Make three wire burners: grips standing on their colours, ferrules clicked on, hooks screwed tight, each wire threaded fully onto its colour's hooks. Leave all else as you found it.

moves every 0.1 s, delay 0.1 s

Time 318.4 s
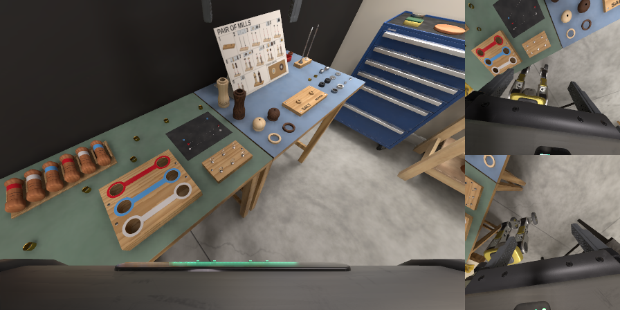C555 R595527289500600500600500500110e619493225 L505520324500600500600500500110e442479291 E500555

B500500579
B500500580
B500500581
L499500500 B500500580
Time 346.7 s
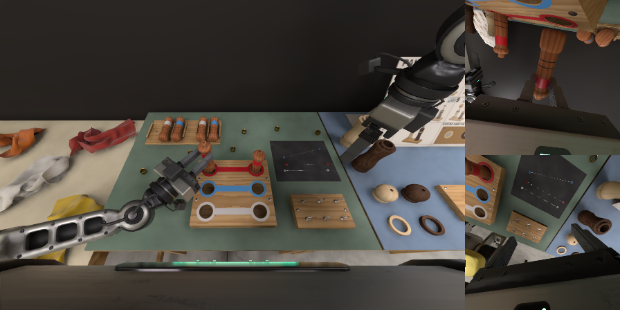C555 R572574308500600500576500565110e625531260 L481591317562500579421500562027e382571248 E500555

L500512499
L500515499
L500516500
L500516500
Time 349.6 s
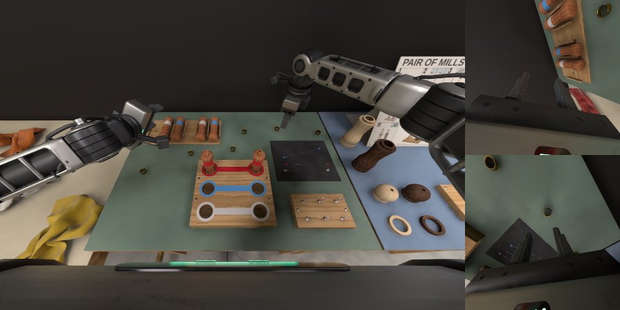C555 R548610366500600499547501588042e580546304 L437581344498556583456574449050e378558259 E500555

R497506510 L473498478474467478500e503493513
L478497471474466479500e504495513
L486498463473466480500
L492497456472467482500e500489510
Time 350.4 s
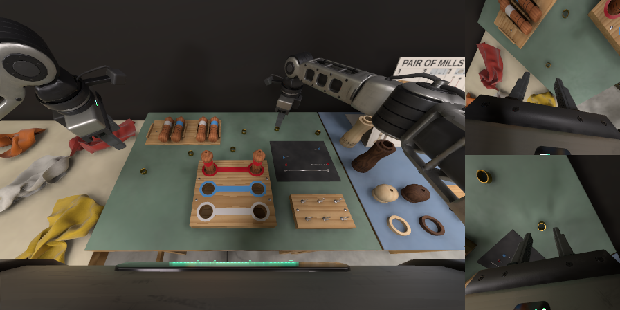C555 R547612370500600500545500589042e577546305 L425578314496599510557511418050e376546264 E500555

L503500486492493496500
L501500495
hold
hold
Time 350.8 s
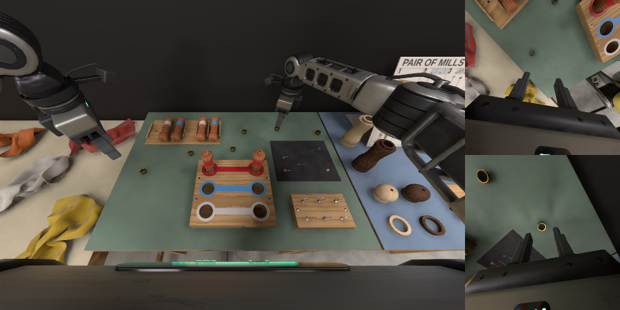C555 R547612370500600500545500589042e577546305 L426577309500600500564500424050e375544263 E500555

R499507501
R498515501
R498522500
R499523500
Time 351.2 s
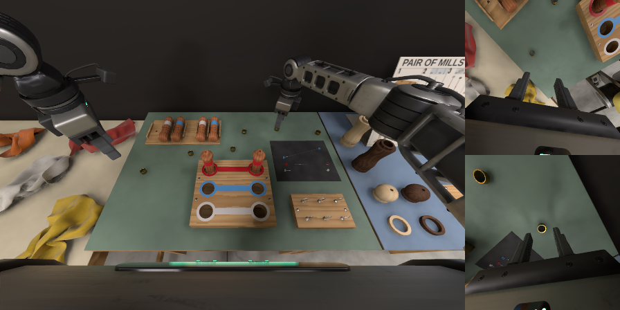C555 R547616370500600500545500589042e574549305 L426577309500600500564500423050e375544263 E500555

R499518499
R499511500
R500506500
hold
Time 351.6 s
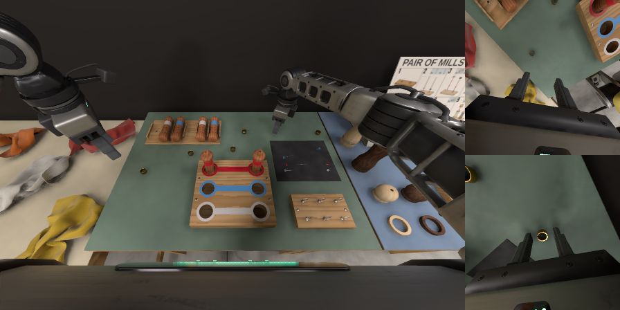C555 R546623370500600500545500589042e572552305 L426577309500600500564500423050e375544263 E500555

hold
R500499500500500500460
R500499500500500500460
R500500501500500500473
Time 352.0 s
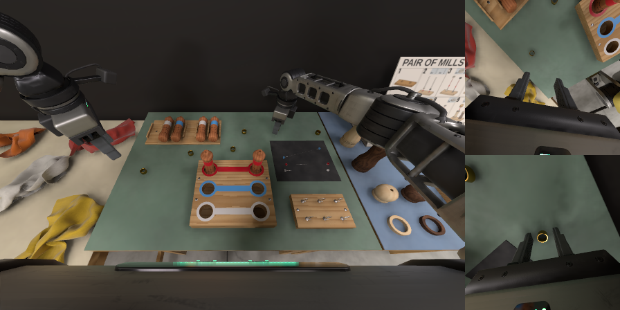C555 R546623370500600500545500589019e572552305 L426577309500600500564500423050e375544263 E500555

hold
R499500500
hold
hold
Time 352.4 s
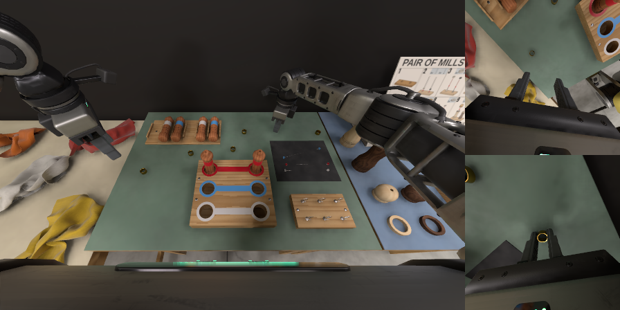C555 R546623370500600500545500589019e572552305 L426577309500600500564500423050e375544263 E500555

hold
hold
R500494499
R499487497
R495478490500498500500
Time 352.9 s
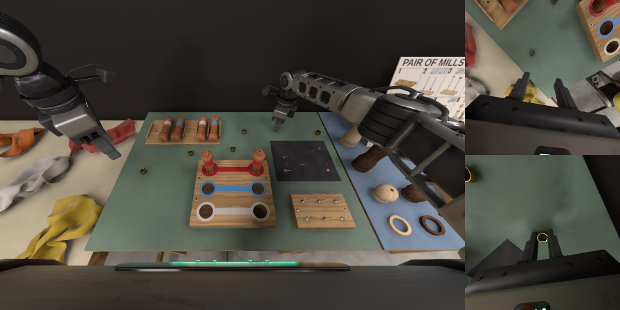C555 R546620370500600500545500589019e574551305 L426577309500600500564500423050e375544263 E500555

R491473480500497500500e525486496
R485470470500496500500
R480471461499496500500
R477471457499495500500
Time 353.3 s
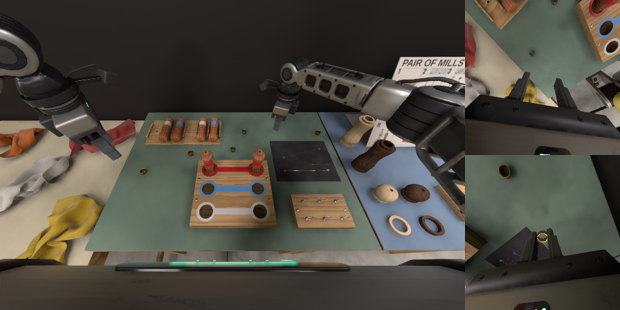C555 R540609358500600501540499591019e585546302 L426577309500600500564500423050e375544263 E500555

R477471457499495500500
R478471457499495500500
R477471456499495501500
R477471456499495501500e504488500
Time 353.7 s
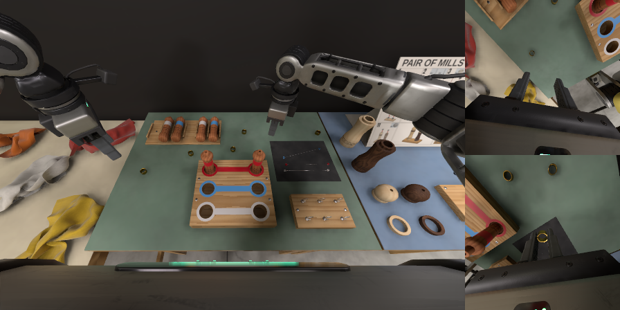C555 R530596339500600501533499594019e591542300 L426577309500600500564500423050e375544263 E500555

R477472457499495500500
R477475458499495500500
R479479460499495500500
R484485469
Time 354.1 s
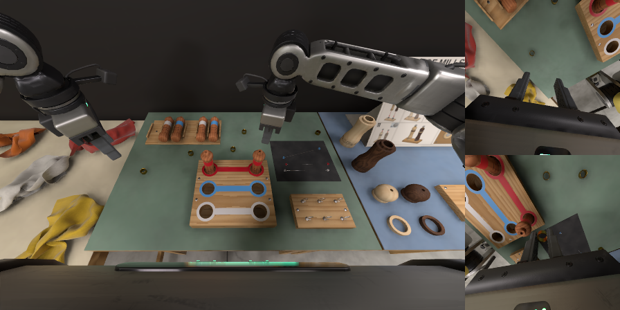C555 R521585322500600501527499596019e590538301 L426577309500600500564500423050e375544263 E500555

R488492479499498500500
R494497490
R498499497500499500500
hold
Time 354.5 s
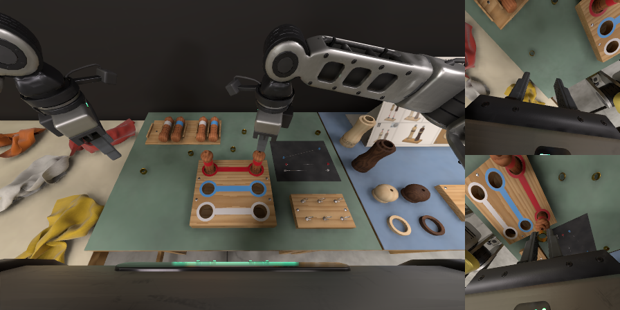C555 R518583316500600500524500597019e588537302 L426577309500600500564500423050e375544263 E500555

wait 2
R499505500
R499510500
R500514500
R500515500
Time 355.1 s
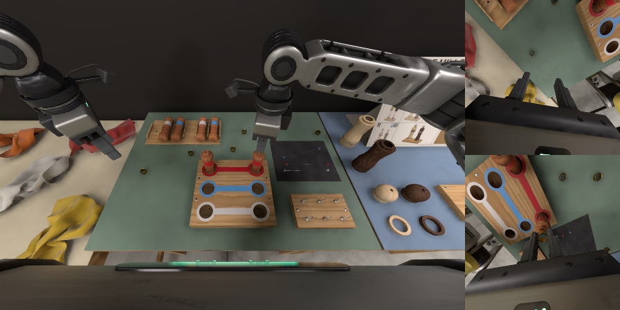C555 R518586316500600500524500597019e588539302 L426577309500600500564500423050e375544263 E500555

R500514500
R500511501
R500509500
R500506500
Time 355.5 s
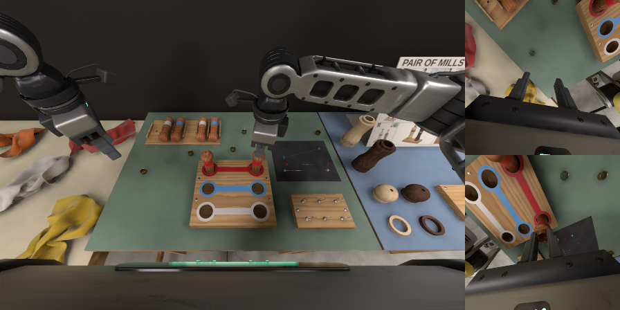C555 R518591316500600500524500597019e588542301 L426577309500600500564500423050e375544263 E500555

R500503500
hold
hold
R500502500500500500510
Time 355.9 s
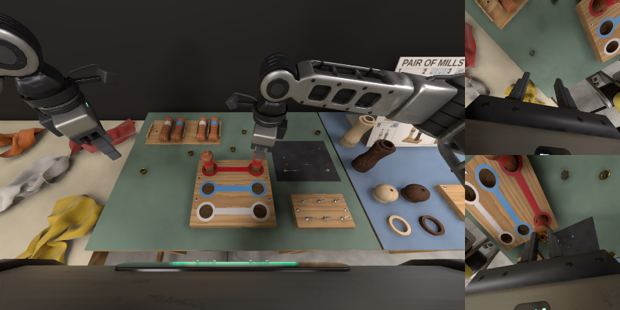C555 R518592316500600500524500597019e588542301 L426577309500600500564500423050e375544263 E500555

R500502500500500500508
hold
hold
R500495500
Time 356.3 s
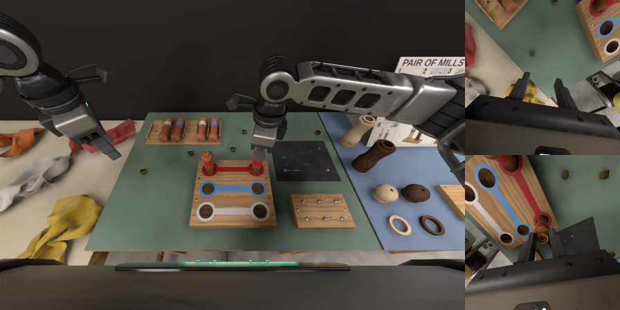C555 R518593316500600500524500597027e588542301 L426577309500600500564500423050e375544263 E500555

R500486500
R500485500
hold
R500499500500500500485
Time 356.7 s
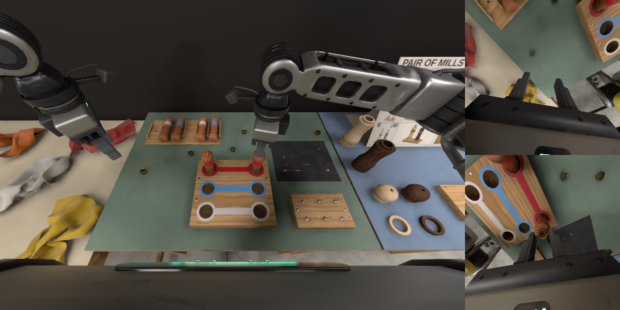C555 R518588316500600500524500597027e588540301 L426577309500600500564500423050e375544263 E500555

R500501500
R500504500
R500509500
R500511500
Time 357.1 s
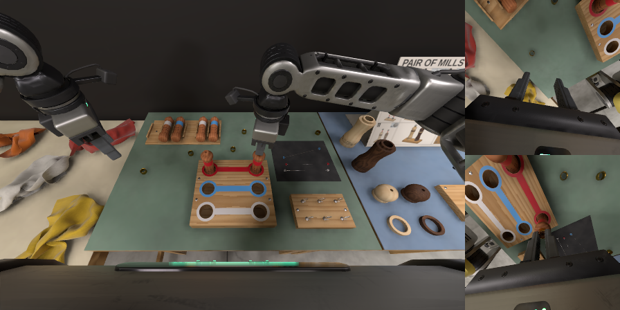C555 R518589316500600501524499597012e588541301 L426577309500600500564500423050e375544263 E500555

R501513500499500500500
R501516500
R501519499
R501519499
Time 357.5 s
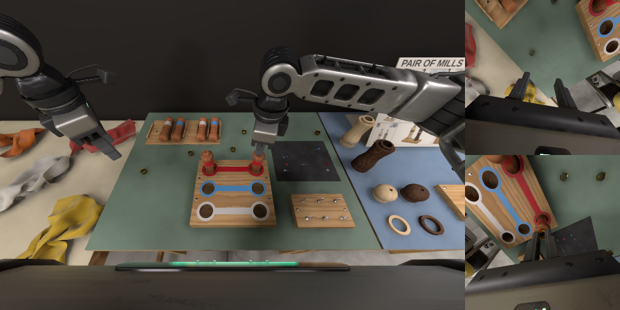C555 R518590317499600501524499597012e588541302 L426577309500600500564500423050e375544263 E500555

hold
hold
R502509499e500499500
R502500499499500500516
R501498500
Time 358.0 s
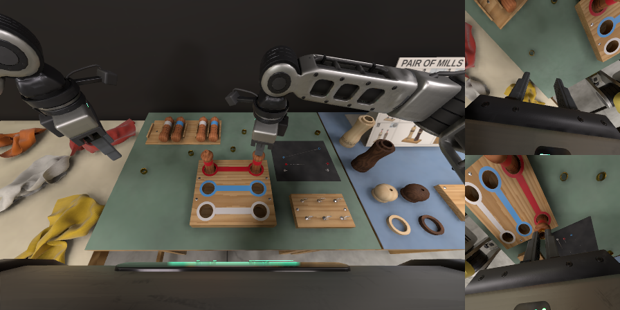C555 R518590317500600501524500597012e588540302 L426577309500600500564500423050e375544263 E500555

R500497500500500500500
R500498500
R500500500
R500505500
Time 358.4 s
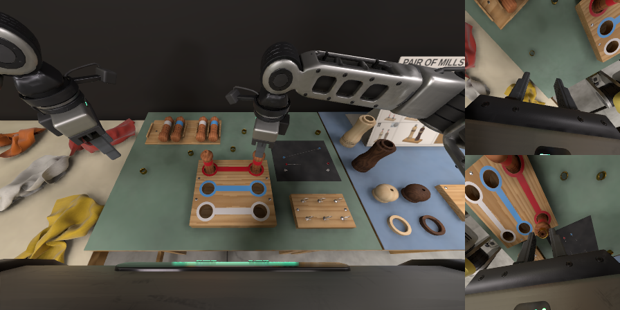C555 R518589316500600500524500597028e589539301 L426577309500600500564500423050e375544263 E500555

R500509500
R500508500
R500505500
hold
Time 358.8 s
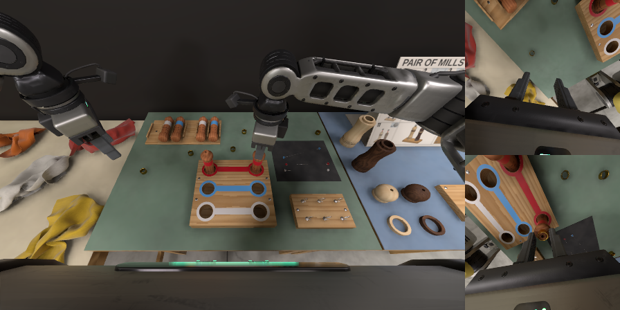C555 R518592316500600500524500597028e589541301 L426577309500600500564500423050e375544263 E500555

R500501500
R500500500500500500472
hold
hold
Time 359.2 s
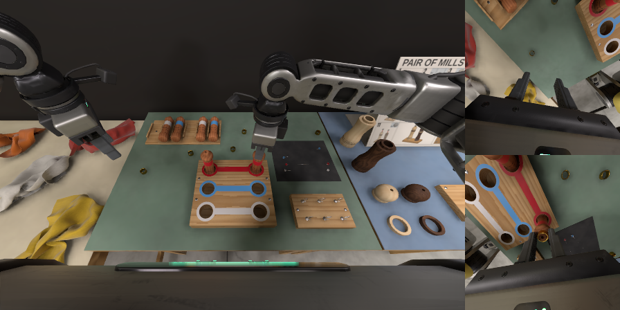C555 R518592316500600500524500597019e589541301 L426577309500600500564500423050e375544263 E500555

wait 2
R500497500
R500495500
R500496500
hold
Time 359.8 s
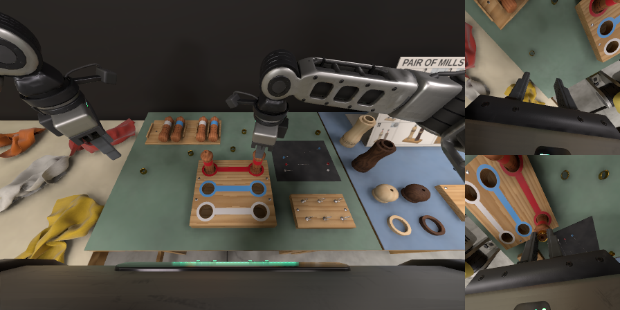C555 R518591316500600500524500597019e589540301 L426577309500600500564500423050e375544263 E500555

hold
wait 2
R500502500
R500504500
hold
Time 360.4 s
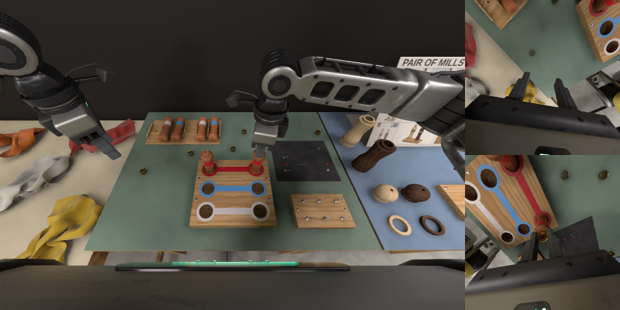C555 R518591316500600500524500597019e589541301 L426577309500600500564500423050e375544263 E500555

R500502500500500500510
hold
hold
hold
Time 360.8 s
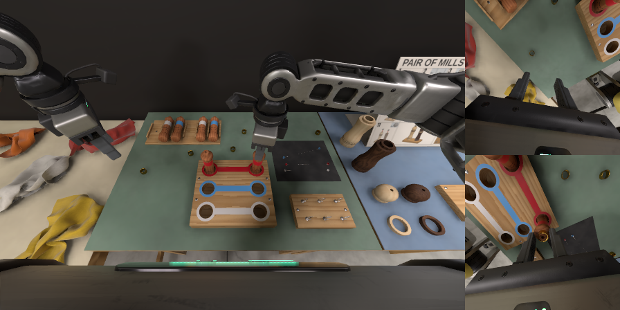C555 R518592316500600500524500597029e589541301 L426577309500600500564500423050e375544263 E500555

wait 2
R500494500
R500488501500500500513
R500483507
R499482514
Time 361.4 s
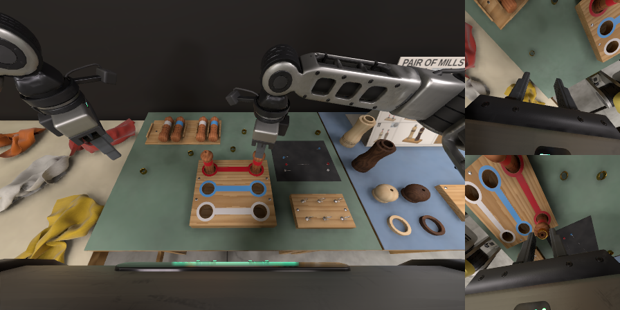C555 R518588317500600500524500597029e588539302 L426577309500600500564500423050e375544263 E500555

R496490526500499500500
R495501536
R495514542500499499500
R494523542
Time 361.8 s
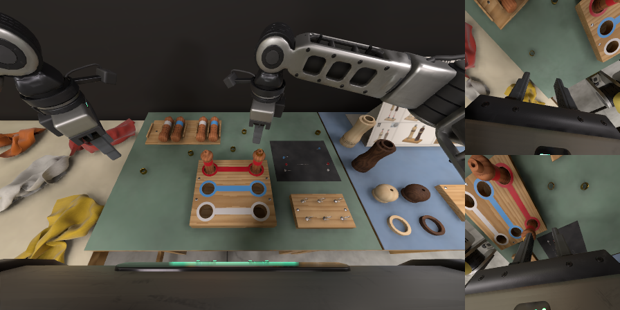C555 R516587331500600499523500597042e583538304 L426577309500600500564500423050e375544263 E500555

R494528542500499500500
R494530542
R494531542501499500500
R494531541
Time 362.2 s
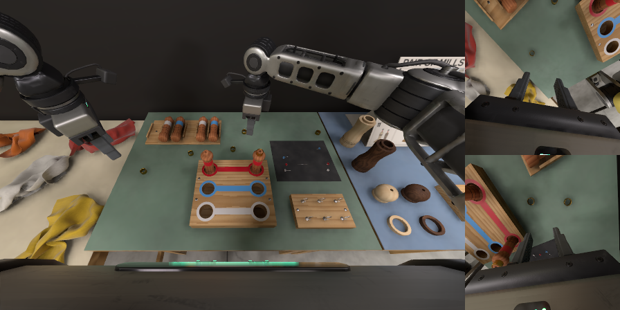C555 R514598347500600499522501597042e575542306 L426577309500600500564500423050e375544263 E500555

R495530539501499500500
R496527535
R497520527501499500500
R497513518
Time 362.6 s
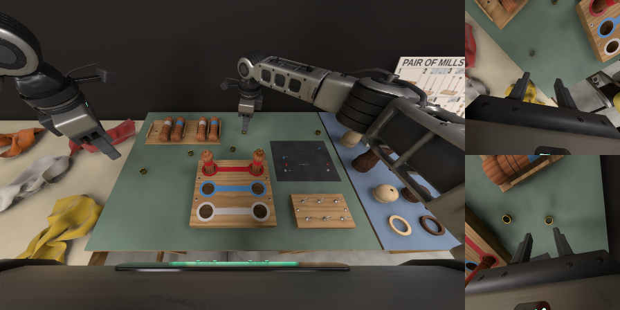C555 R512610363500600499521501598042e557546308 L426577309500600500564500423050e375544263 E500555

R498507509
hold
hold
hold
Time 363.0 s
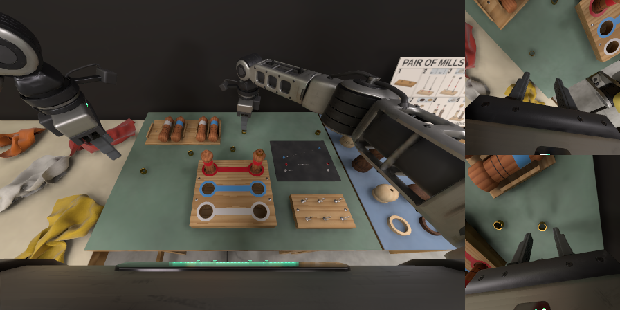C555 R511612366500600499521500598042e554547308 L426577309500600500564500423050e375544263 E500555

hold
R500508500
R500516500
R499522500501499501500
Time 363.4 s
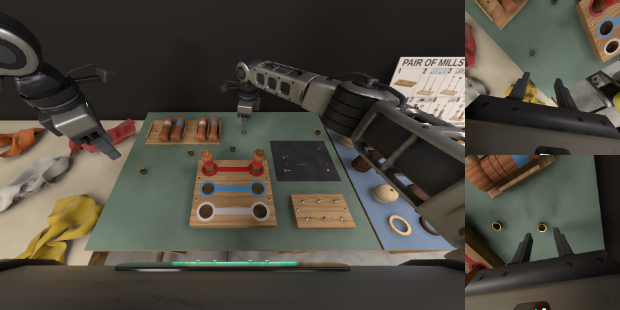C555 R511615366500600500521500598042e553549308 L426577309500600500564500423050e375544263 E500555

R499522500
R500518500500500500500
R500512500
R500506500
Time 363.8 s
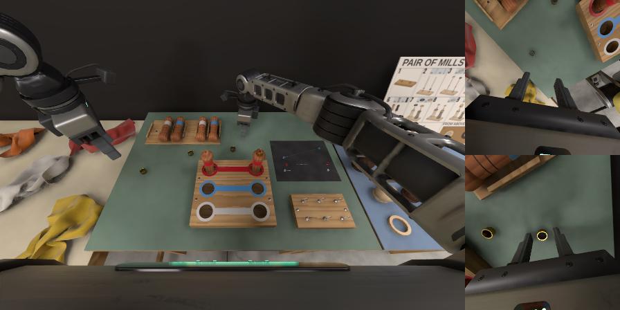C555 R511622366500600500520500598042e551552307 L426577309500600500564500423050e375544263 E500555

hold
hold
R500500500500500500460
R500500500500500500460
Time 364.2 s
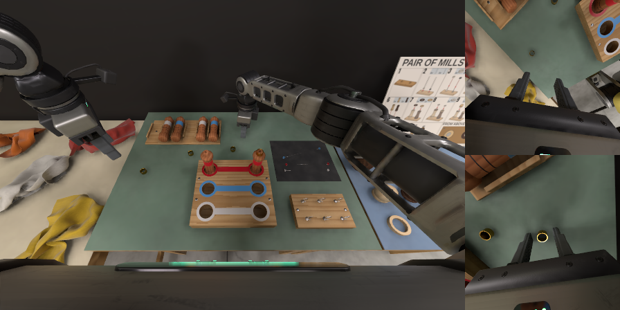C555 R511623366500600500520500598021e550552307 L426577309500600500564500423050e375544263 E500555

R500500500500500500479
hold
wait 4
R499494500e503494501
R498487498e508491502
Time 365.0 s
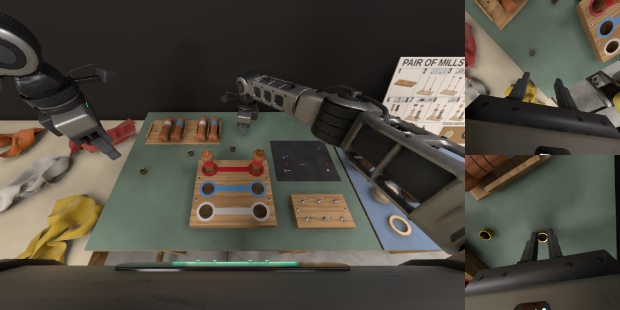C555 R511622366500600500520500598019e550552307 L426577309500600500564500423050e375544263 E500555

R495479491500499500500e516490503
R490474482500497500500
R483470473500495500500
R478470465499494500500
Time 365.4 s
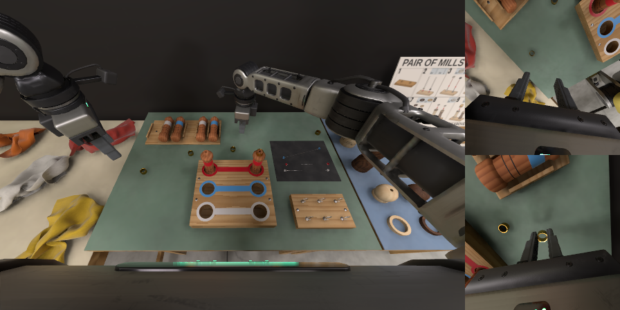C555 R508614360500600501517499599019e556548308 L426577309500600500564500423050e375544263 E500555

R475470461499493500500 L500500500
R475471460499493500500
R475471460499493500500e501487502
R474471459499493500500
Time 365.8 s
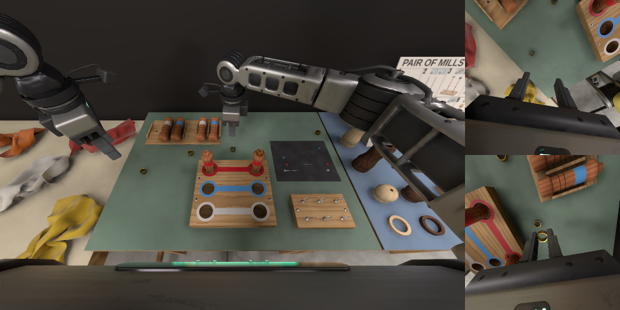C555 R496599342500600501506499600019e561543309 L426577309500600500564500423050e375544263 E500555

R474470460500493500500
R474471460500493500500
R475474461499493500500
R477479463499493500500
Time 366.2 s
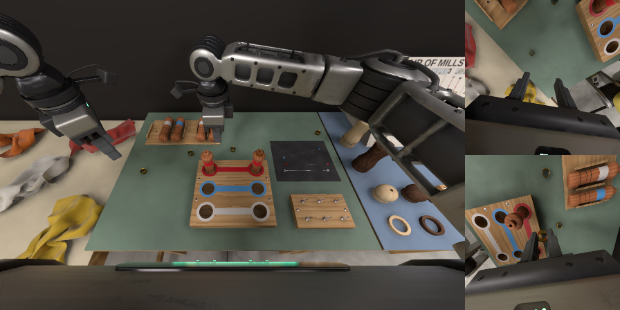C555 R485587325500600501495499600019e556538310 L426577309500600500564500423050e375544263 E500555

R482486472500495500500
R488493481500497500500
R494498491499498500500
hold
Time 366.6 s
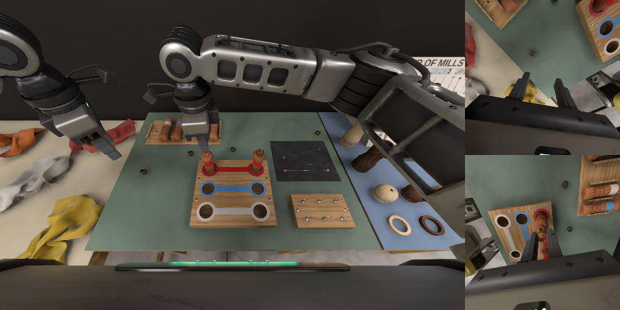C555 R480583316500600500490500599019e551537310 L426577309500600500564500423050e375544263 E500555

hold
R500500500
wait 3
R501505500
R501509500
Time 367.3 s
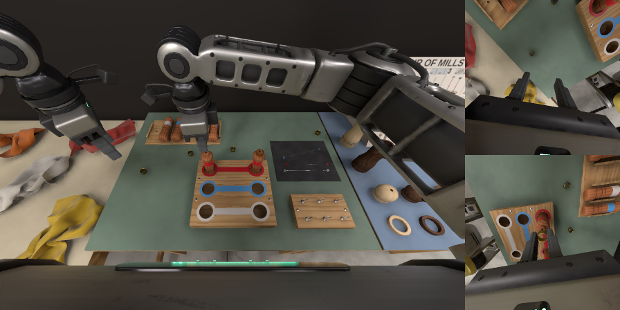C555 R480584316500600500490500599019e551537310 L426577309500600500564500423050e375544263 E500555

R501513500
R501515500
R501514500
R500511500
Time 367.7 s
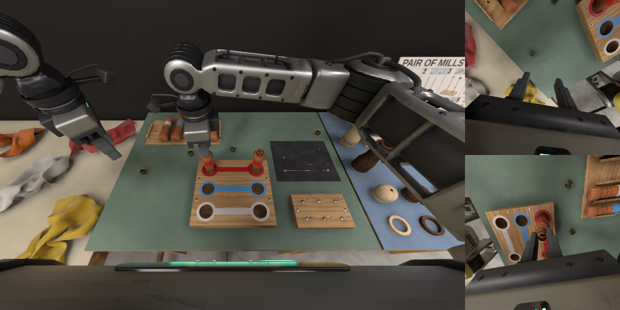C555 R480590316500600500490500599019e552541310 L426577309500600500564500423050e375544263 E500555

R500508500
R500506500
hold
hold
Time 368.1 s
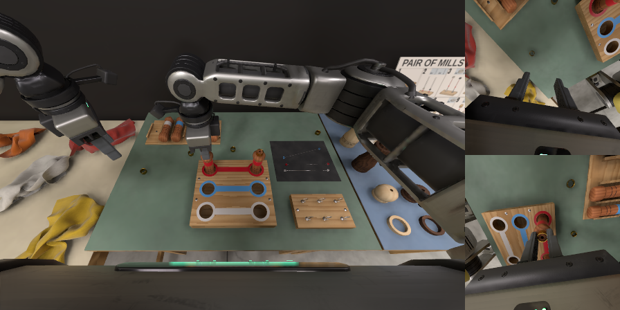C555 R480592316500600500490500599019e552542309 L426577309500600500564500423050e375544263 E500555

R500501500500501500510
R500501500500501500508
R500499500
R500491500e501492501
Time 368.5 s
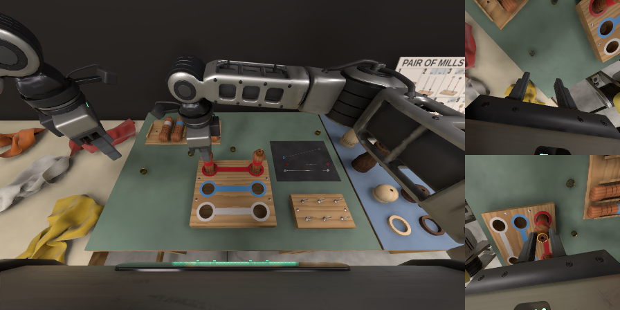C555 R480593316500600500490500600027e552542309 L426577309500600500564500423050e375544263 E500555

R500484500
R500488500
R499496500500500500485
R499501500
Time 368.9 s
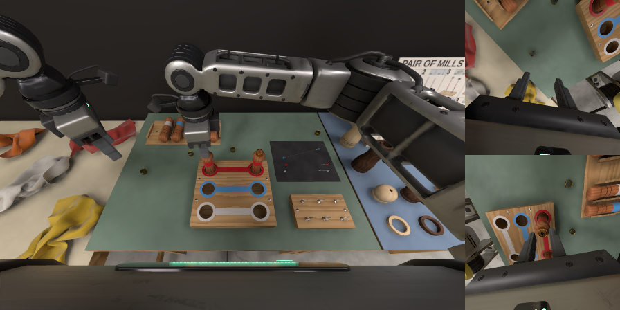C555 R480589316500600500490500600012e552539310 L426578309500600500564500423050e375544263 E500555

R500503500
R501507500
R500510500
R500511500
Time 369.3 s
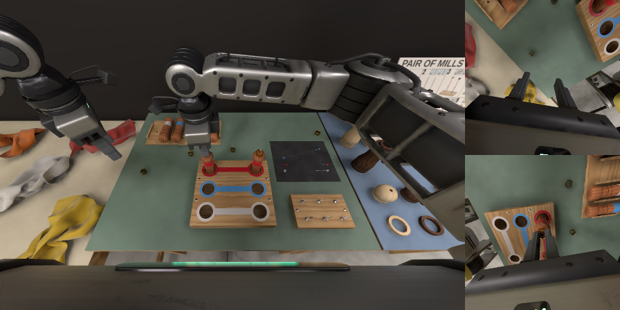C555 R480590316500600500490499600012e552540310 L426578309500600500564500423050e375544263 E500555

R500514500
R500517500
R500519500
hold
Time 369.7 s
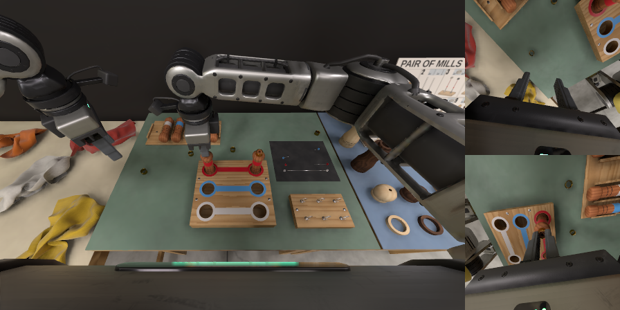C555 R480590316499600501490499600012e552541310 L426578309500600500564500423050e375544263 E500555

hold
R500508500
R500499500499500500516
R500497500500500500500
hold
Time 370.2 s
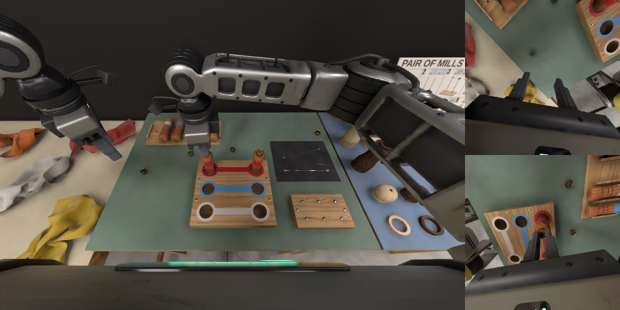C555 R480590316500600500490500600026e552540309 L426578309500600500564500423050e375544263 E500555

hold
hold
R500505500
R500509500
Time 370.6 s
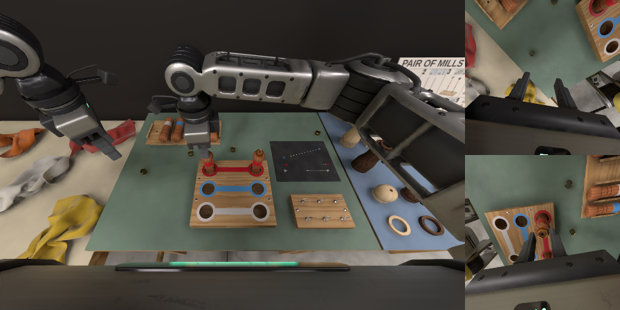C555 R480589316500600501490499600028e552540310 L426578309500600500564500423050e375544263 E500555

R500508500
R500505501
hold
R500501500
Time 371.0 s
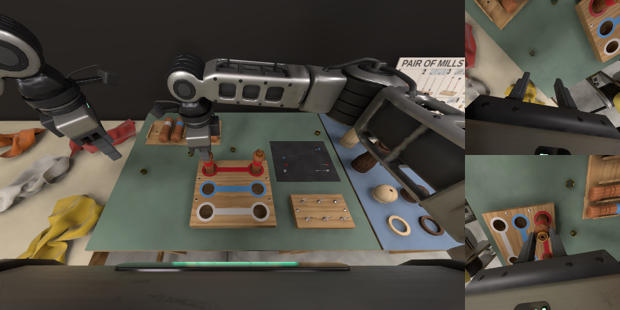C555 R480593316500600500490500600028e552542309 L426578309500600500564500423050e375544263 E500555

R500500500500500500472
hold
hold
hold
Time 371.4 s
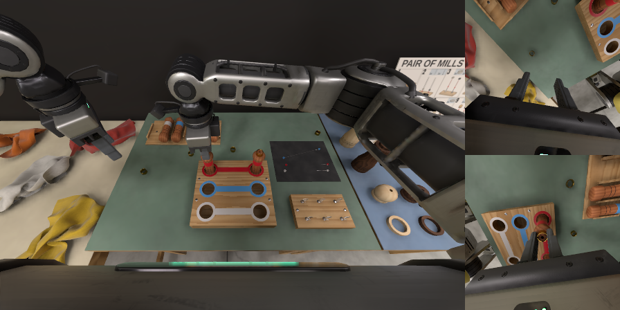C555 R480593316500600500490500600019e552542309 L426578309500600500564500423050e375544263 E500555

hold
R500497500
R500495500
R500495500
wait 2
